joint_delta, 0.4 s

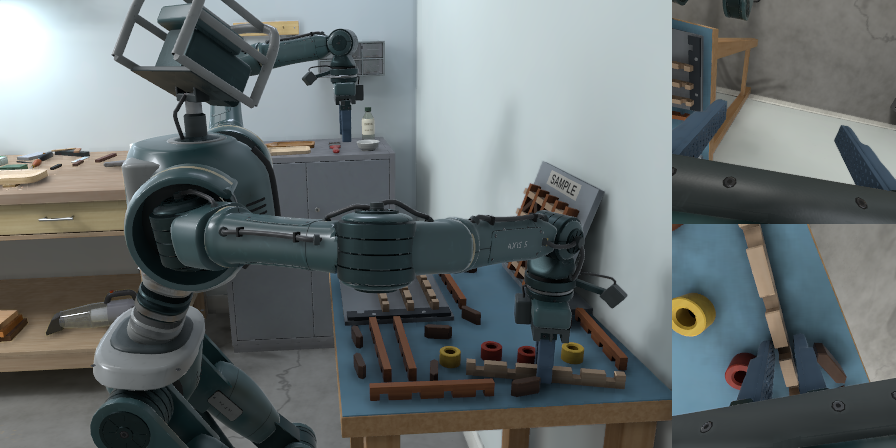R joints 98 40 -106 75 98 -81 -132, 557 -270 18, 0 0 -100, -26 -96 0, 21. L joints 14 129 6 108 133 -98 18, 307 394 281, 0 0 -100, 0 100 0, 110. Torso joints 326. Base. Camera 235 -1035 491, 3 96 -29, 100 -4 -3

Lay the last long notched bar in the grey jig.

R500500500500500499500479 B500500500
